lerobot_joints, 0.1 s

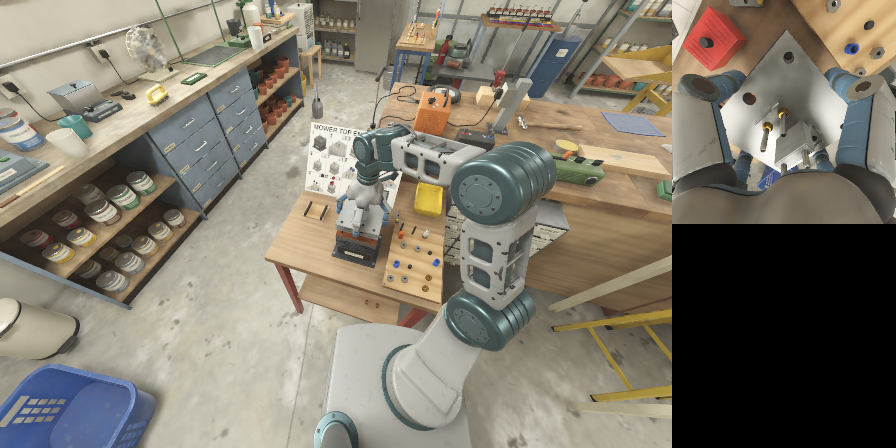R joints 37 -79 21 95 0 64 -129, 490 166 175, 0 0 -100, -99 16 0, 125, tips 0 -72 157, 76 0 158, 0 72 158, -77 0 158. Torso joints 581. Base. Camera 14 175 749, 60 10 -80, 16 -99 0
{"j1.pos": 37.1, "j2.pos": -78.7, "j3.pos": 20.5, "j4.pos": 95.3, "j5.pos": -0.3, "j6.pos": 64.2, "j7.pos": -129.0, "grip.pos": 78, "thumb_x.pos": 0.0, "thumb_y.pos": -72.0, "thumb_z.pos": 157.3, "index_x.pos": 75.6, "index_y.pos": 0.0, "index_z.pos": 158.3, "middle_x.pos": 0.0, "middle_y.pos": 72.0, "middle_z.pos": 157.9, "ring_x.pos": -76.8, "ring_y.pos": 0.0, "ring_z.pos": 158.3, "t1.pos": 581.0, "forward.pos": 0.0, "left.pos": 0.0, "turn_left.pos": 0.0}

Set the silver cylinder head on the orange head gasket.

{"j1.pos": 37.2, "j2.pos": -78.9, "j3.pos": 20.6, "j4.pos": 95.8, "j5.pos": -0.3, "j6.pos": 63.6, "j7.pos": -128.9, "grip.pos": 69, "thumb_x.pos": 0.0, "thumb_y.pos": -37.0, "thumb_z.pos": 154.3, "index_x.pos": 24.6, "index_y.pos": -2.0, "index_z.pos": 152.3, "middle_x.pos": 0.0, "middle_y.pos": 20.8, "middle_z.pos": 149.8, "ring_x.pos": -25.8, "ring_y.pos": -2.0, "ring_z.pos": 153.3, "t1.pos": 581.4, "forward.pos": 0.0, "left.pos": 0.0, "turn_left.pos": 0.0}
